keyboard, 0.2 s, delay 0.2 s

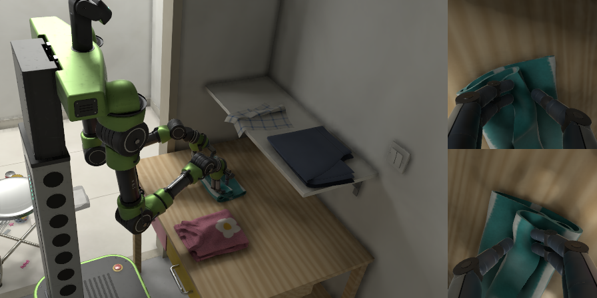R 135 1316 1580, 30 93 20, -51 34 -79, 25, tips 0 -22 145, 12 20 146, -12 20 146. L 52 1315 1751, 33 93 15, 93 -35 12, 25, tips 0 22 146, 12 -21 146, -12 -20 146. Base. Camera 2104, 6 58 81, 99 -10 0

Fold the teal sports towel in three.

R> a14 s8 i1 L> a13 r1 s7 l1 middle 0 -1 0
